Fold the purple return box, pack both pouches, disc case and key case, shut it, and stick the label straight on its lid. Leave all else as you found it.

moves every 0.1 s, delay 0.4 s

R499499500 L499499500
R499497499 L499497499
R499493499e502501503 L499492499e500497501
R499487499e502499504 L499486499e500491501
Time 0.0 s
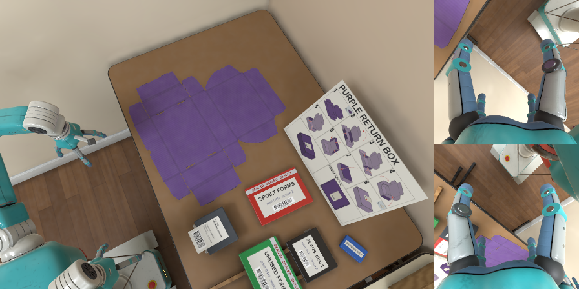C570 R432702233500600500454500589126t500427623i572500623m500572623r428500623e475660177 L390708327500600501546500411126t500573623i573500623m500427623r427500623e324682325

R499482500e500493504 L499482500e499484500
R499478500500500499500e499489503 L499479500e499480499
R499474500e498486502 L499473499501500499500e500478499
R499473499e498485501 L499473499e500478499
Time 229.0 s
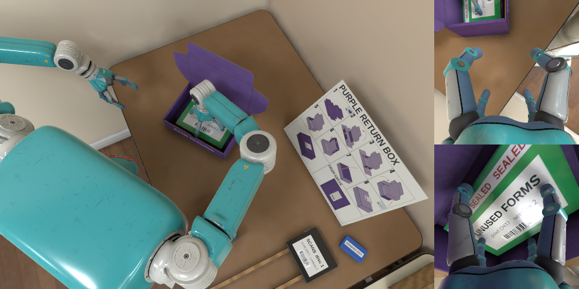C570 R491745365500600500449500414126t500427623i569500624m500573623r431500625e529669308 L416715377550585486512477403100t500557623i557500624m500444623r444500623e319652374

R526481465500505500500i505500498r494500498
R531494458499505500500r497500499
R532500455499506500500e534492462
R532501456500506500500
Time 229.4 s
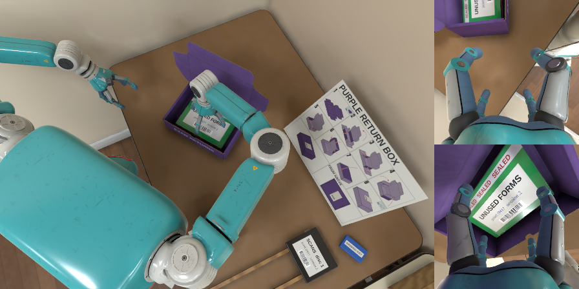C570 R494727361500600500447500415126t500428623i569500624m500573623r432500625e535659306 L416715377550585486512477403100t500557623i557500624m500444623r444500623e319652374

R532500457500506500500
R532501456499506500500
R531500458499505500500
R531500457499505500500
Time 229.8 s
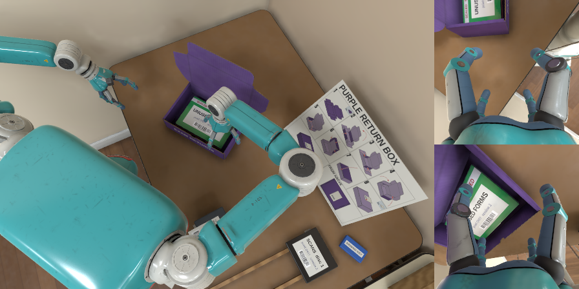C570 R508724343500600500440500420126t500427623i572500623m500573623r428500623e550654291 L416714377550585486512477403100t500557623i557500624m500444623r444500623e319652374

R531500457500506500500
R532500457500506500500
R532500457500506500500
R532500456499506500500e502486448
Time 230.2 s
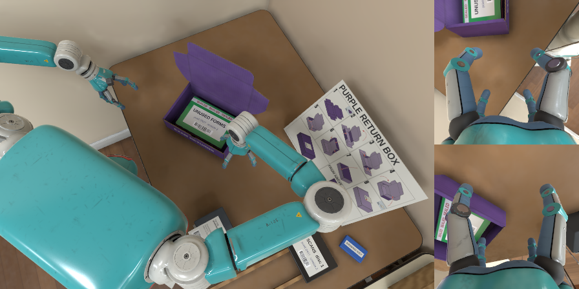C570 R522725324500600500433500425126t500427623i572500623m500573623r428500623e562651271 L416715377550585486512477403100t500557623i557500624m500444623r444500623e319652374

R531500457499506500500
R531500458500506500500
R531500457500506500500
R531500457500506500500
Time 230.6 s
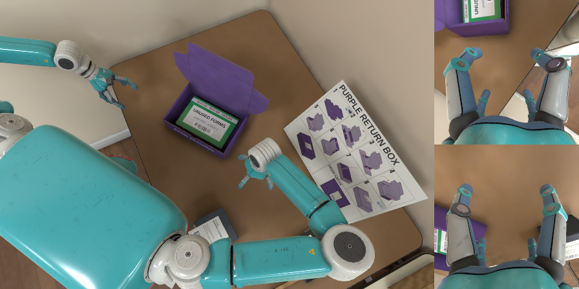C570 R536725305500600500427500432126t500427623i572500623m500573623r428500623e567648248 L416715377550585486512477403100t500557623i557500624m500444623r444500623e319652374

R532500457500506500500
R532500457500505500500
R532500457500505500500
R532500457500506500500
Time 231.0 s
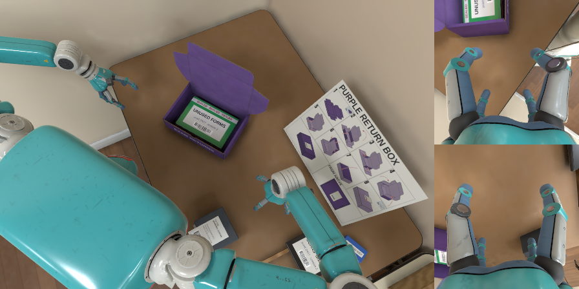C570 R550726286500600500421500439126t500427623i572500623m500573623r428500623e564642225 L416715377550585486512477403100t500557623i557500624m500444623r444500623e319652374

R532500457500506500500
R531500457500506500500
R531500457500506500500
R528500461500505500500
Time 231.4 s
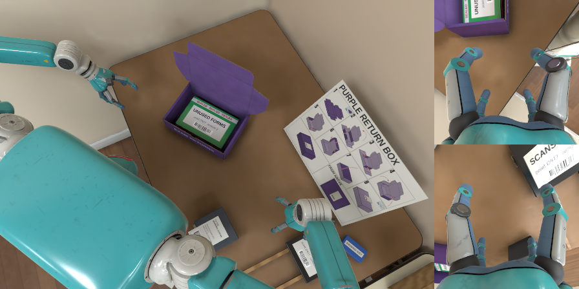C570 R564726267500600500416500446126t500427623i572500623m500573623r428500623e557636208 L416715377550585486512477403100t500557623i557500624m500444623r444500623e319652374

R522500470499504500500
R514500481499503500500
R506499491
hold
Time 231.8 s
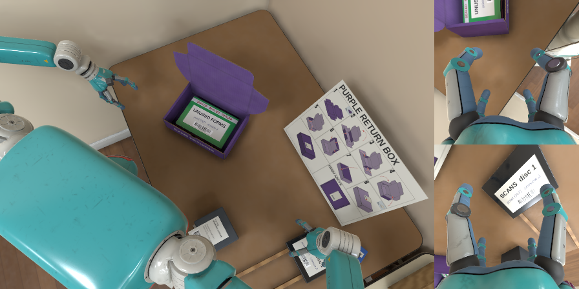C570 R578726249500600500411500454126t500427623i572500623m500573623r428500623e549631198 L416715377550585486512477403100t500557623i557500624m500444623r444500623e319652374

R500499500
hold
hold
hold
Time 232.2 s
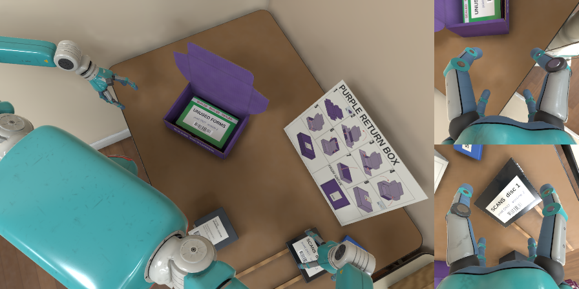C570 R583727242499600500410499457126t500427623i572500623m500573623r428500623e548629197 L416715377550585486512477403100t500557623i557500624m500444623r444500623e319652374

Ri503500499r497500499
Ri510500496r490500495
Ri515500492r488500494
Ri519500487r482500489
Ri515500489r488500492
Rr491500493
Rr494500495
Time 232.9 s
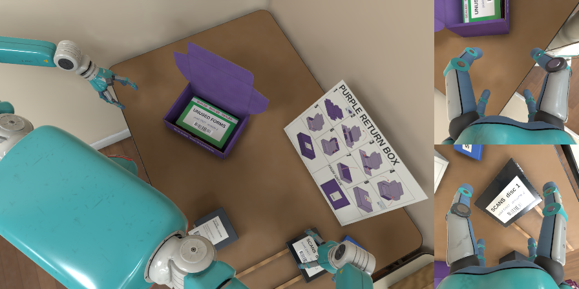C570 R583727242500600499410499457126t500427623i579500621m500573623r422500621e548629197 L416715377550585486512477403100t500557623i557500624m500444623r444500623e319652374

Rr495500496
hold
R500505500
R500514500
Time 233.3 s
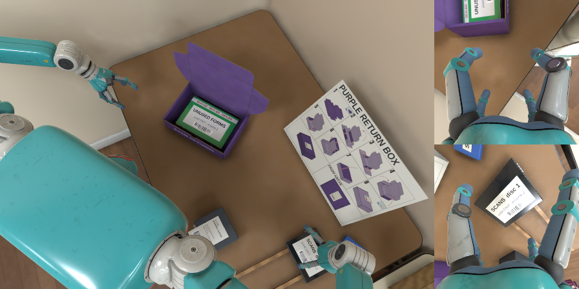C570 R583727242500600499410499457126t500427623i595500609m500573623r408500612e548630197 L416715377550585486512477403100t500557623i557500624m500444623r444500623e319652374

R499527499500498500500
R499539498
R500538498500498499500
R500526499
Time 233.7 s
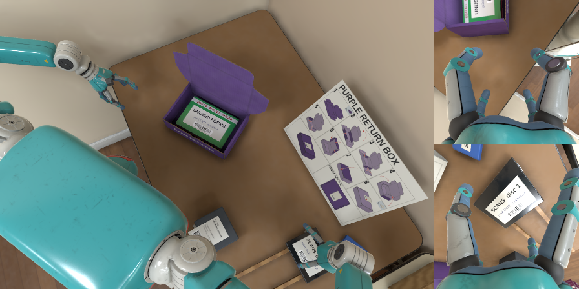C570 R583729242500600499410499457126t500428623i596500609m500573623r403500608e548630197 L416715377550585486512477403100t500557623i557500624m500444623r444500623e319652374

R499516499
R499512500
R500509500
R500506500
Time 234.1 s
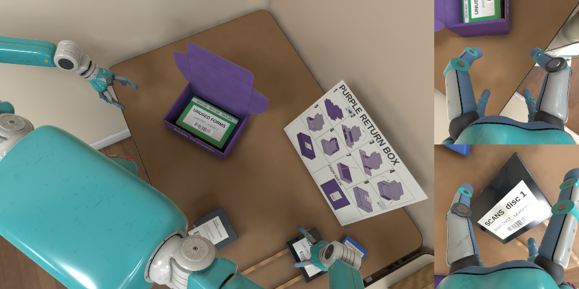C570 R583744241500600499411500454126t500428623i596500609m500573623r404500608e554636202 L416715377550585486512477403100t500557623i557500624m500444623r444500623e319652374

R500503500
hold
hold
Rt500502500m500498500
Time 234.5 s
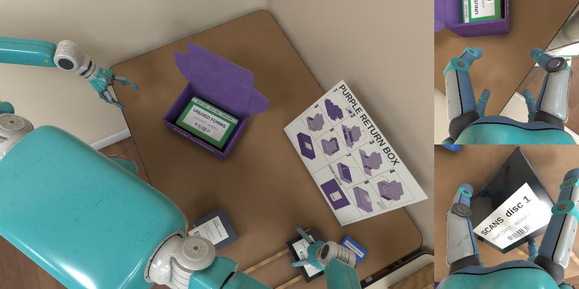C570 R583749241500600499411500454126t500428623i596500609m500573623r404500608e556639205 L416715377550585486512477403100t500557623i557500624m500444623r444500623e319652374

Rt500510500m500490500
Rt500507501m500496501
Rt500506502i498500502m500490503r502500502
Rt500511503i495500504m500480505r504500504
Rt500514503m500474505r507500505
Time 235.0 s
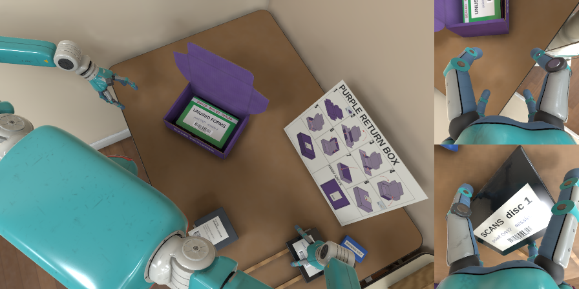C570 R583750241500600499411500454126t500428623i596500609m500572623r404500608e557640205 L416715377550585486512477403100t500557623i557500624m500444623r444500623e319652374

Ri495500504m500477504r506500505
Rt500516502i495500504m500476503r505500504
Ri495500504r506500504
Ri494500504
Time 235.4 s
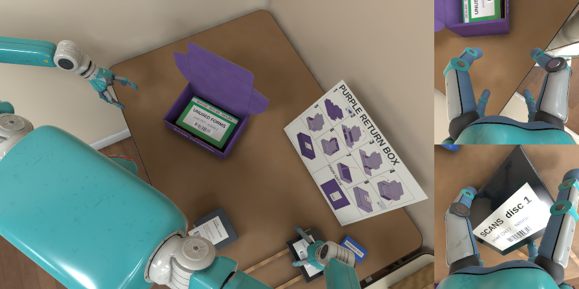C570 R583750241500600499411500454122t500433624i594500610m500568624r405500610e557640205 L416715377550585486512477403100t500557623i557500624m500444623r444500623e319652374

hold
Ri496500502r505500503
R500496499i496500502r506500503
R500493499i496500502
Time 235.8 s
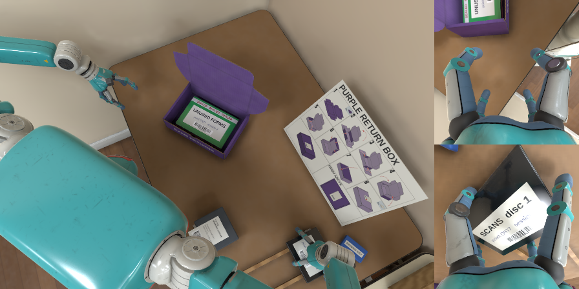C570 R583750241500600499411500454120t500434624i588500615m500567624r412500616e557640205 L416715377550585486512477403100t500557623i557500624m500444623r444500623e319652374

R499482500i495500503r504500502
R499470500r504500502
R498458502
R495452506500499501500
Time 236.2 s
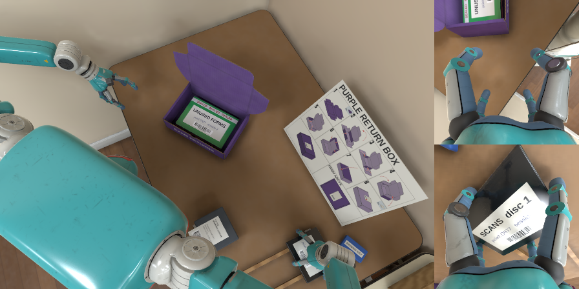C570 R583750241500600499411500454120t500434624i583500618m500567624r419500619e556640205 L416715377550585486512477403100t500557623i557500624m500444623r444500623e319652374

R487459516500497501500i497500501
R478473529500496500500
R472485538500495500500
R469494541500495500500i495500503m500477503
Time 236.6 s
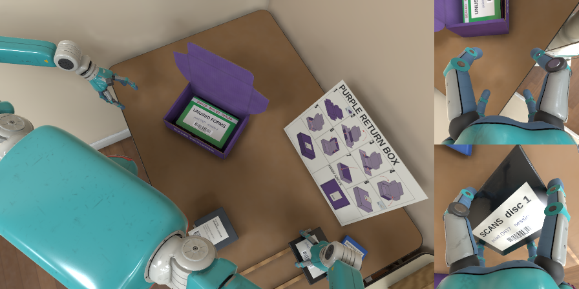C570 R582738242501600499411500454120t500434623i582500619m500567624r423500621e552633201 L416715377550585486512477403100t500557623i557500624m500444623r444500623e319652374

R469498542500495500500
R469499542501494500500
R469499541501494500500e518511528
R468498542500495500500i497500502e520513534
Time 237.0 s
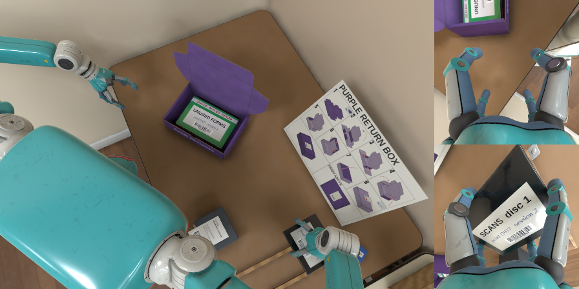C570 R576726251500600500413500450120t500433623i581500619m500567624r423500621e550630199 L416715377550585486512477403100t500557623i557500624m500444623r444500623e319652374

R466497545500494500500e520514541
R467500542500494501500e517515543
R469499541500495500500i498500501
R469498541500495500500
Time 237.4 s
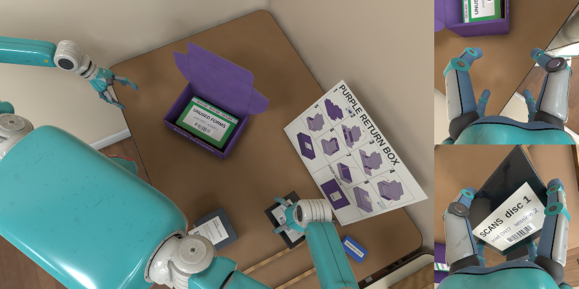C570 R561726271500600500418500443120t500433623i581500619m500567624r423500621e557636208 L416715377550585486512477403100t500557623i557500624m500444623r444500623e319652374

R469498541501494500500
R469498542501494500500
R469498541500495500500e499510554
R468498541500495500500e494508555
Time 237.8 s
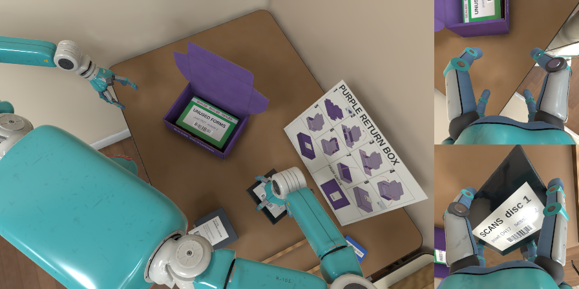C570 R546725290500600500423500436120t500433623i582500619m500567624r423500621e565642227 L416715377550585486512477403100t500557623i557500624m500444623r444500623e319652374

R468499541500495500500
R468499541500495500500
R469498541501494500500
R469498541501494500500
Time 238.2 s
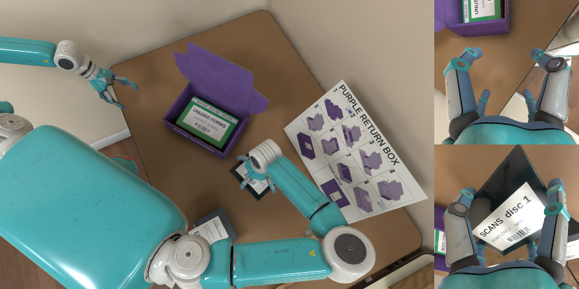C570 R534725307500600500428500430120t500433623i582500619m500567624r423500621e567648250 L416715377550585486512477403100t500557623i557500624m500444623r444500623e319652374

R469498541501495500500
R468498541501495500500
R468498540500494500500
R469498540500494500500
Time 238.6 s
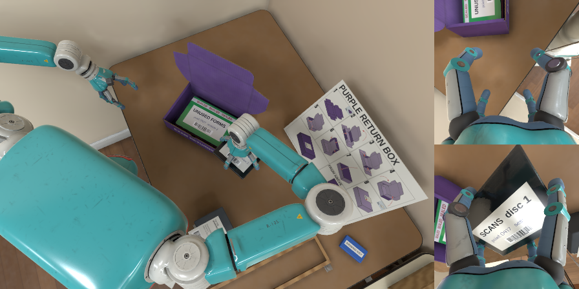C570 R519725327500600500435500424120t500433623i582500619m500567624r423500621e561652272 L416715377550585486512477403100t500557623i557500624m500444623r444500623e319652374

R468500541501495500500
R468503541501495500500
R476511532501496500500
R486523519501497500500
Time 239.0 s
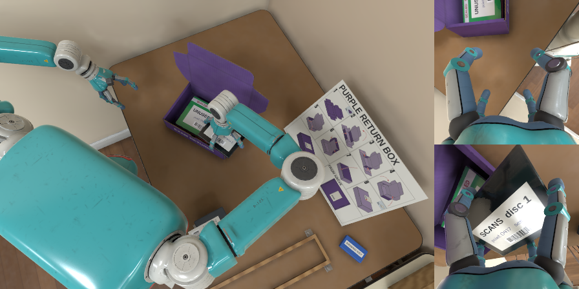C570 R505725346500600499442499419120t500433623i582500619m500567624r423500621e550656291 L416715377550585486512477403100t500557623i557500624m500444623r444500623e319652374

R495530508
R499530503
R500525501
R500518500
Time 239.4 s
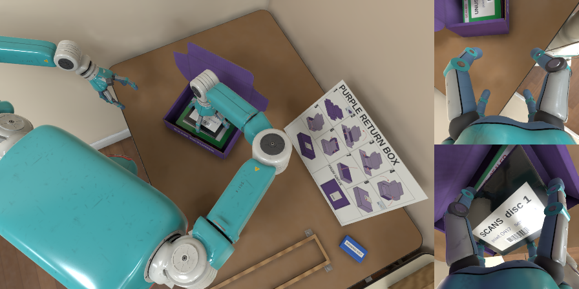C570 R492728363500600500448500415120t500433623i582500619m500567624r423500621e534659306 L416715377550585486512477403100t500557623i557500624m500444623r444500623e319652374

R500511499
R500506499
R500503499
hold
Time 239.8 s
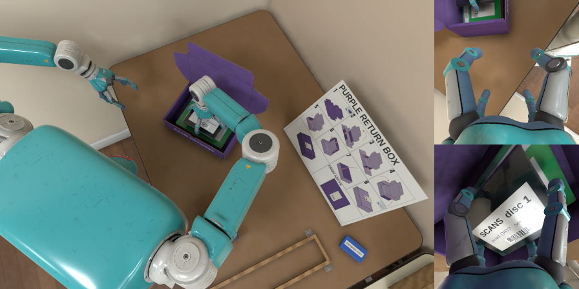C570 R491741365500600500449500414120t500433623i582500619m500567624r423500621e530667308 L416715377550585486512477403100t500557623i557500624m500444623r444500623e319652374

hold
R499499499500500499500t500514503m500480504
Rt500506501i499500501m500491502r501500500
R500499499500500500500t500499500i500500501m500501500r500500501
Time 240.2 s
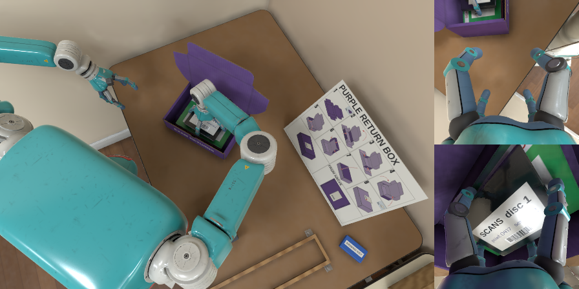C570 R491745365499600500449500414120t500434623i582500619m500567624r423500621e529669308 L416715377550585486512477403100t500557623i557500624m500444623r444500623e319652374

Rt500498500m500502500r499500500
Rt500497500i500500499m500503500r501500500
Ri502500498
Ri502500499
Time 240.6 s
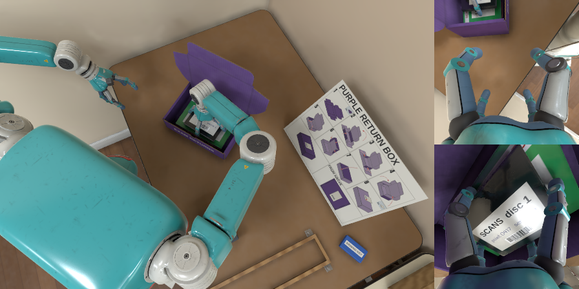C570 R491745365500600500449500414121t500433623i583500619m500567624r423500621e529670308 L416715377550585486512477403100t500557623i557500624m500444623r444500623e319652374

Ri502500499m500500501
Ri504500498
hold
hold
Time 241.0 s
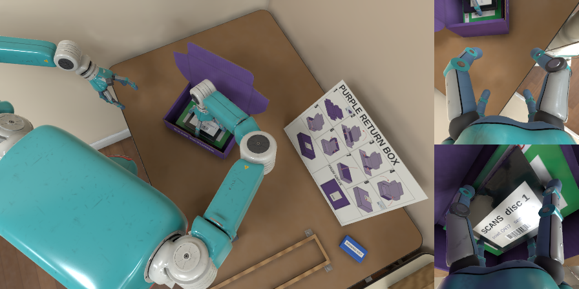C570 R491745365500600500449500414126t500430623i581500620m500570623r423500621e529670308 L416715377550585486512477403100t500557623i557500624m500444623r444500623e319652374

R499490500
R500479500
R501465499t500499500i504500498m500501499r494500497
R503455496i509500493r487500493
